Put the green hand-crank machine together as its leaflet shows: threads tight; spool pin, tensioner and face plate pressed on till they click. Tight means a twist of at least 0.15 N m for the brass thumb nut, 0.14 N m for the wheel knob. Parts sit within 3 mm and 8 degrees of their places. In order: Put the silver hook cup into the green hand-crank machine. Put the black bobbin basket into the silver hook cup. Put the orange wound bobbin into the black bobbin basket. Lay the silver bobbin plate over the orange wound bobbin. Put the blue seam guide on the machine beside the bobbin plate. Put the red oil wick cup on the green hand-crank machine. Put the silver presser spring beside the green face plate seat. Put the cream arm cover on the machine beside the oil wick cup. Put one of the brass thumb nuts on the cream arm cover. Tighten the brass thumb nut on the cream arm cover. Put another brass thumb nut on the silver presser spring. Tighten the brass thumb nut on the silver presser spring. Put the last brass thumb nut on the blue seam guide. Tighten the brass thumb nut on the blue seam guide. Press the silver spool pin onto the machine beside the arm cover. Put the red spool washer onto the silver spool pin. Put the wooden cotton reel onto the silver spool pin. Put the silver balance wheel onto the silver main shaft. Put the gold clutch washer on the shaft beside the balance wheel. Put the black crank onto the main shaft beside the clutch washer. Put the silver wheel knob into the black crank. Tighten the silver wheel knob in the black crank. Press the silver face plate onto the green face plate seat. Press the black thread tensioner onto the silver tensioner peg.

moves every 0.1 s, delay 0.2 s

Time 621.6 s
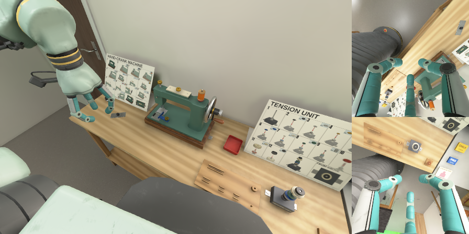C548 R604576266500600500578500437043t500470647i526514647m474515647e642543213 L440576325500600499436500577040t500528646i524486647m476486646e375531302 E519548

B500526486
B500535482
B501543479
B501550475
B501555472
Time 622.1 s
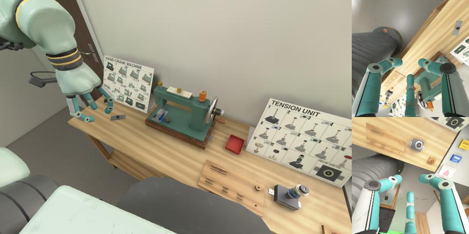C548 R603577266499600500578500437043t500470647i526514647m474515647e640543214 L439576326500600500436500577040t500528646i524486647m476486646e373532303 E519548

B501560469
B502563467
B502566466
B502567466
B502567466
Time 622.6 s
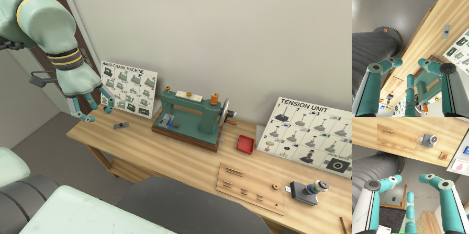C548 R604576266500600500578500437043t500470647i526514647m474515647e641543213 L440576326500600500436500577040t500528646i524486647m476486646e375531303 E519548

B502565466
B501563467
B501559470
B501553473
B501546476
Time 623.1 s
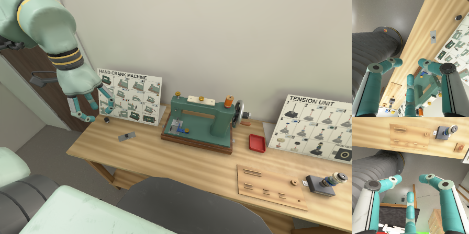C548 R604576266500600500578500437043t500470647i526514647m474515647e643543213 L441577326500600499436501577040t500528646i524486647m476486646e376531302 E519548

B501539479
B501532484
B500523488
B500514493
hold
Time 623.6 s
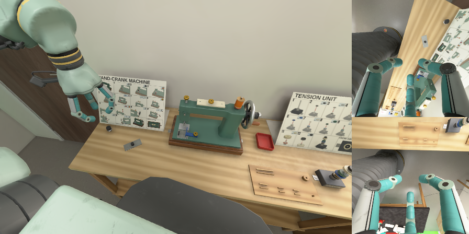C548 R605576266500600500578500437043t500470647i526514647m474515647e643543212 L441577325500600499436501577040t500528646i524486647m476486646e377531302 E519548

hold
hold
hold
hold
hold
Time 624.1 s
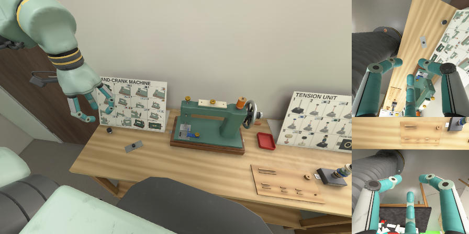C548 R604577266500600500578500437043t500470647i526514647m474515647e642543213 L441576325500600500436500577040t500528646i524486647m476486646e376531303 E519548

L497506502500499500500t500496500i496503500m504502500
L499515504500498500500
L500531509500496500500t500496500i496503500m504502500
L500546514500495500500i499500500m501500500
L500559519500493500500t500497499i495502498m504502498
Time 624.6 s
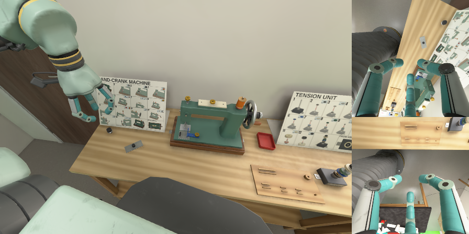C548 R604576266500600500578500437043t500470647i526514647m474515647e642543213 L440578326500600500435500576034t500525646i522488647m478488646e376532302 E519548

L499566522500493500500t500498500i498501500m502501500
L498569523501492500500t500499500i497502499m503502499
L498570523501492500500t500496499i494504498m506504498e507518514
L498570523501492500500t500500501i499501500m500501500e509516516
L499570522501492499500t500497499i496502499m503502499e512516518
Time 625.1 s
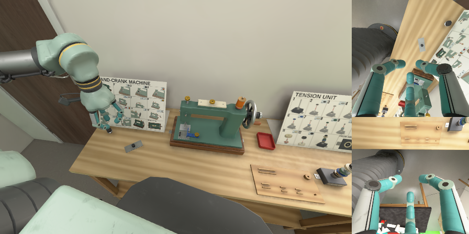C548 R604576266500600500578500437043t500470647i526514647m474515647e642543213 L440600333500600499429501571026t500522646i518490646m482489646e376540306 E519548

L499570522501492499500t500502501i504497502m497498502
L499571523501492499500m497498502
L499571523501492500500t500502501i504498501
L499570523501492500500
L499567522501492500500
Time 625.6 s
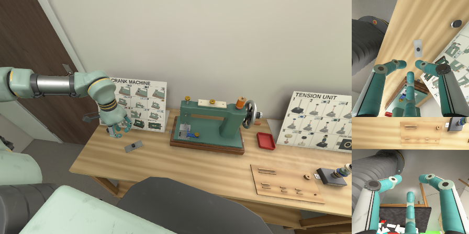C548 R604576266500600500578500437043t500470647i526514647m474515647e642543213 L440628343500600499422501562024t500521646i517490646m483490646e381546313 E519548

L499562519501493500500e522526521
L499551514501495500500e519521517
L500539509
L500524504501498500500
L500513501
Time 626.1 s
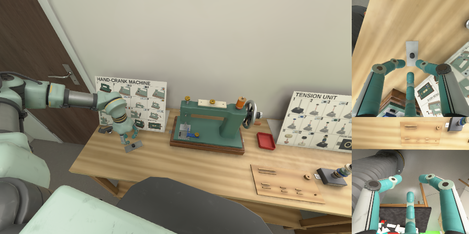C548 R604576266500600500578500437043t500470647i526514647m474515647e642543212 L440654351500600499416500554026t500522647i519490646m482490647e389556321 E519548

L500505500
hold
hold
hold
hold
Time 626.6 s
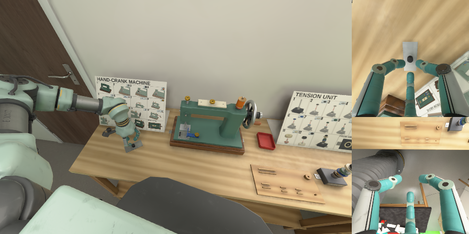C548 R604576266500600500578500437043t500470647i526514647m474515647e642543213 L440660353500600500415500553026t500522647i519490646m482490647e391560323 E519548

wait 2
L499502498
L500506498
L500514498
L500520499
L500523499501500499500
L500523499
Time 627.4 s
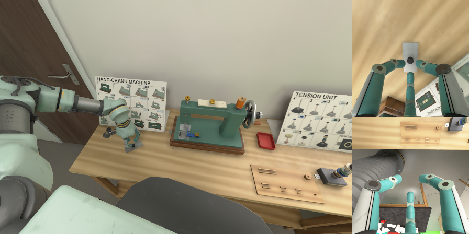C548 R604576266500600500578500437043t500470647i526514647m474515647e642543213 L440663352500600500415500553026t500522647i519490646m482490647e392561323 E519548

L500518499
L500512499
L500506499
hold
hold
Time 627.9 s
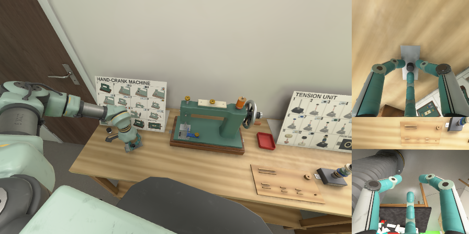C548 R604576266500600500578500437043t500470647i526514647m474515647e642543213 L440671352501600500415500553026t500522647i519490646m482490647e394565324 E519548

hold
Lt500496500i497502500m504502500
Lt500495500i496502500m505503500
Lt500495500i496502500m505503500
Lt500495500i496502500m505503500
Lt500495500i496502500m501500499
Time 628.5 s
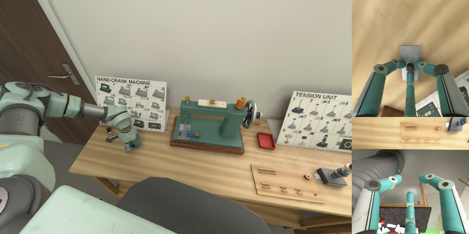C548 R604576266500600500578500437043t500470647i526514647m474515647e642543213 L440671352501600500415500553019t500518647i516491646m485491647e394566324 E519548

Lt500499500i496502500
Lt500496498i496503498m507504497
Lt500490495i488507493m515509493
Lt500487493i485509490m518511490
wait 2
L499498499m517509490
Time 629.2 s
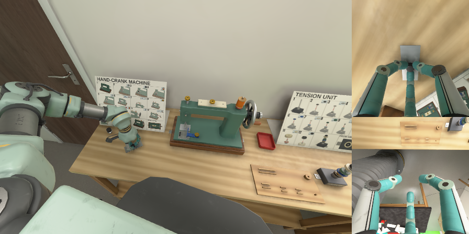C548 R604576266500600500578500437043t500470647i526514647m474515647e642543213 L440671352501600500415500553012t500514646i512493646m487493647e394566324 E519548

L500495499
L500488499
L501481500500498499500i484509490m518510489
L503476502499494496500t500487493
L505475503498489493500
L507477505497484490500t500485492i481510488m520512487
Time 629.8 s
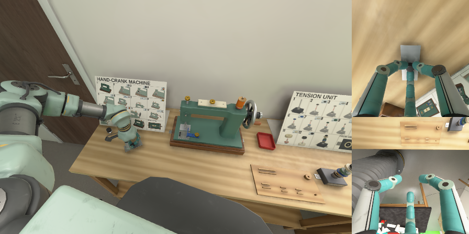C548 R604576266500600500578500437043t500470647i526514647m474515647e642543212 L440668352501600500415501552012t500514646i513493646m488493647e393565324 E519548

L509479506496480488500t500484491i480511486m522513485
L509481507495478487500e492497493
L510482507494478486500e493498494
L510482507494478486500i480511487
L511483507493478486500
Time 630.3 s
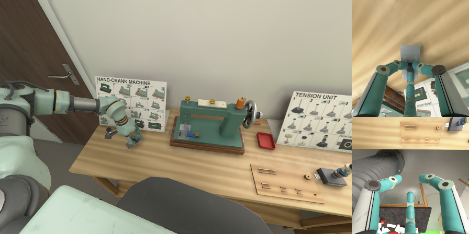C548 R604576266500600500578500437043t500470647i526514647m474515647e642543213 L444660355515599497406515531011t500513646i512493646m488493647e389563321 E519548

L511484507492478487500
L511484508491478487500
L511484508490478487500
L512485508489478487500
L512485508489479487500
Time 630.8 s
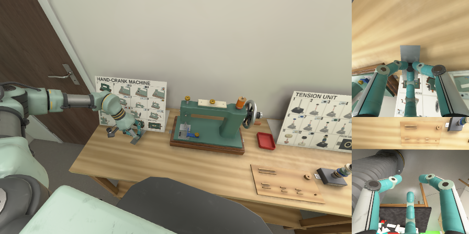C548 R604576266500600500578500437043t500470647i526514647m474515647e642543213 L449654358534594494406534500011t500513646i512493646m488493647e386562318 E519548

L512486508488479487500
L512486508487480487500
L512486508486480487500
L513486508485481488500
L513486509485481488500
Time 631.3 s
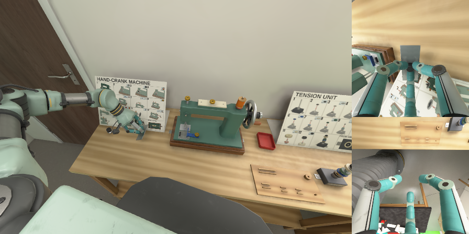C548 R604576266500600500578500437043t500470647i526514647m474515647e642543213 L454649361551586491417546468011t500513646i512493646m488493647e386564317 E519548

L513487509484482488500
L514487509484483488500
L514488508483483488500
L514488509482484488500
L514489508481484488500
